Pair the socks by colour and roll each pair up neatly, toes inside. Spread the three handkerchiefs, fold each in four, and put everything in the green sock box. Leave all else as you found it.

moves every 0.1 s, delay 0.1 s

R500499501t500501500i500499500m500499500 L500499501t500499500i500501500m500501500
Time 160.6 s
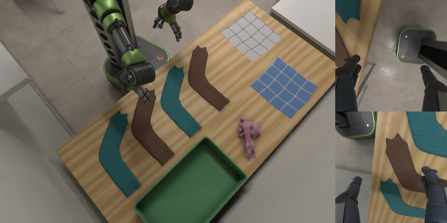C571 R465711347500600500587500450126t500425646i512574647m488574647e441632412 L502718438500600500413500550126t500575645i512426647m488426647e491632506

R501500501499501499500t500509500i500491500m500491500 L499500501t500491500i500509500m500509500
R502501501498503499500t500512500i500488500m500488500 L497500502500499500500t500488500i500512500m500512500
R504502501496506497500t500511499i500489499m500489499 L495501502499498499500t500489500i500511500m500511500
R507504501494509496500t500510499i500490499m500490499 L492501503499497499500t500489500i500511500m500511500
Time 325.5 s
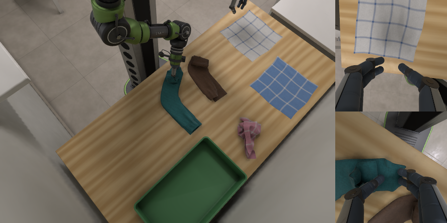C571 R513739392501600501520499598028t500477645i512522647m488522647e457634372 L596712472519598491428508431030t500524645i512477646m488477646e516635476

R499503500
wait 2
Rt500500501
hold
Rt500504501i500495500m500495500
Rt500505500
R499502500t500506500i500495500m500495500
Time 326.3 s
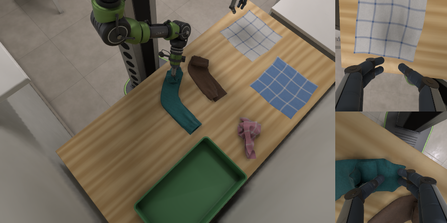C571 R513739392501600500520500598027t500477646i512521647m488521647e457634372 L596712472519598491428508431030t500524645i512477646m488477646e516635476

Rt500506500i500495500m500495500
Rt500505500i500495500m500495500
Rt500505500i500495500m500495500
Rt500505500i500495500m500495500
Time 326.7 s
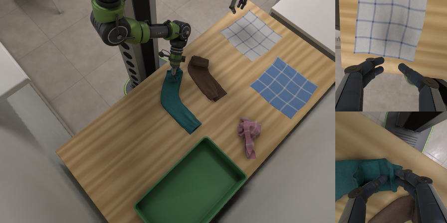C571 R513739392501600500520500598013t500484645i512514647m488514647e457634372 L596712472519598491428508431030t500524645i512477646m488477646e516635476

Rt500505500i500495500m500495500
Rt500505500i500495500m500495500
Rt500505500i500495500m500495500
Rt500505500i500495500m500494500
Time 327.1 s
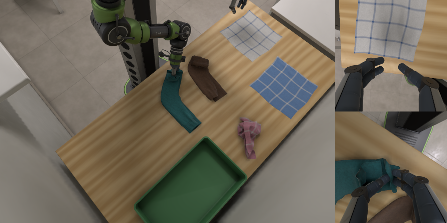C571 R513739392501600500520500598003t500489645i512509647m488510647e457634372 L596712472519598491428508431030t500524645i512477646m488477646e516635476

Rt500505500i500494500m500494500
Rt500500499i500494500m500493500
Rt500500499i500493499m500498499
Rt500510496i500492496m500492496
R499502499t500520491i500487493m500486493
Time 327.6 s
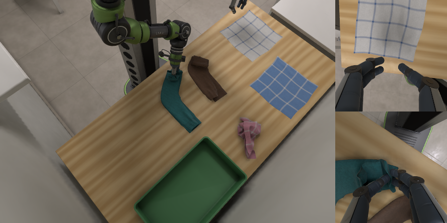C571 R513739393501600501520499598000t500489646i512504647m488506647e457634372 L596712472519598491428508431030t500524645i512477646m488477646e516635476

Rt500528485i500481489m500479489
Rt500527485i500480489m500479489
R499502500
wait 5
R499503500
hold
R499502500
hold
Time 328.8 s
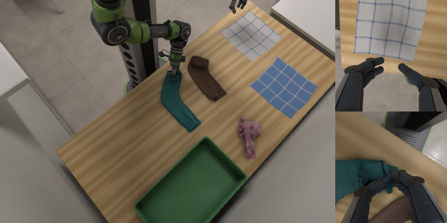C571 R513739393501600500520499598000t500492645i512505647m488504647e457634372 L596712472519598491428508431030t500524645i512477646m488477646e516635476

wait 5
R499500500502500500500
R499498500504500499500
R499495499508500499500
R499492499510500498500
R498490499513500498500
